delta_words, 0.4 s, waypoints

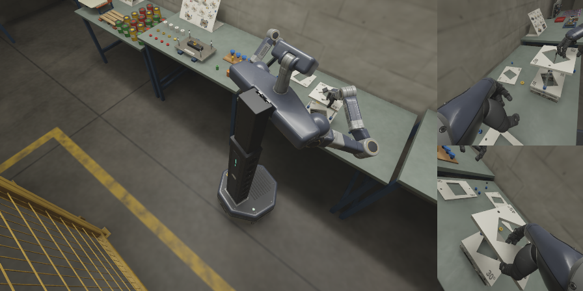R 686 1055 993, -1 100 4, 28 -4 96, 44, tips 15 16 124, 24 72 126, 6 79 125, -10 43 56, -22 41 51. L 475 1015 1286, 9 91 -41, -97 0 -22, 19, tips 15 -23 124, 15 -71 125, 7 -43 74, -10 -40 66, -21 -39 59. Base. Camera 2105, 0 84 54, 100 0 0

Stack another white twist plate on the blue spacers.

R down 10 tipaway 0 close 15t503531492i498482496m500485496r500500500l501499501 L right 0 tipaway 0 open 1t500501500i500500500m500500499l500500499 B500500500
